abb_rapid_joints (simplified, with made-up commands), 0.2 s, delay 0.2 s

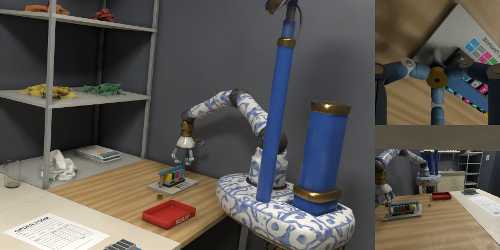R joints 22 64 35 67 -36 59 -107, 647 -44 91, -1 0 -100, -53 85 1, 20, tips 0 -18 132, 15 10 132, -16 9 132. Torso joints 525. Base. Camera -920 1199 687, 77 -61 -19, -60 -79 10
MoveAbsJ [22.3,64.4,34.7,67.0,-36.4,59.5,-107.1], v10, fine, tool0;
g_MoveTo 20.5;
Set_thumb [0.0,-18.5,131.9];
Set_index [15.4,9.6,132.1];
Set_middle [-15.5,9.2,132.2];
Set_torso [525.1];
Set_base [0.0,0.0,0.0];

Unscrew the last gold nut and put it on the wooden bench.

MoveAbsJ [25.2,66.5,41.1,66.8,-42.8,61.7,-142.0], v150, fine, tool0;
g_MoveTo 5.9;
Set_thumb [0.0,-13.0,128.6];
Set_index [8.3,3.6,127.1];
Set_middle [-7.8,4.6,127.2];
